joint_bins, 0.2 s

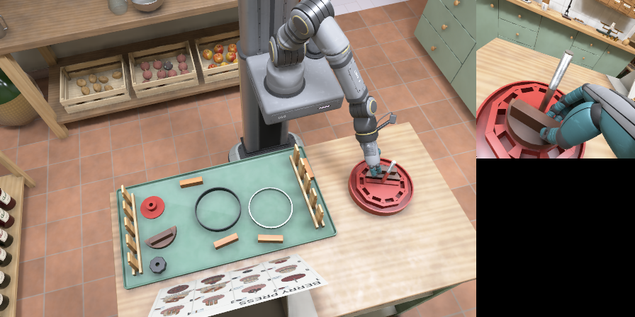R joints 3 24 31 128 -112 25 157, 464 179 79, 11 36 -93, 92 -38 -3, 11, tips 13 26 104, 19 50 106, 5 50 105. Torso joints 586. Base. Camera 939 -334 1128, -51 8 -85, 24 97 -5

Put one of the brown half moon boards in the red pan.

128 129 128 128 127 129 129 0 128 128 128 128 128 128 128 128 128 128 128 128 128
